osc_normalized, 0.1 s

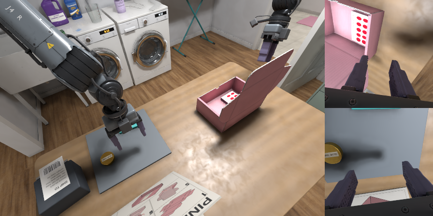R 352 -414 954, 17 1 -99, -5 100 0, 82. L 352 213 1021, 28 -39 -88, -4 91 -42, 40. Base. Camera 658 -411 1418, -60 26 -76, 49 87 -9

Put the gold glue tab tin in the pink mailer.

[-0.028, -0.142, -0.015, 0.000, -0.013, 0.001, -0.75, 0.000, 0.000, 0.000, 0.000, 0.000, 0.000, 0.15, 0.000, 0.000, 0.000]
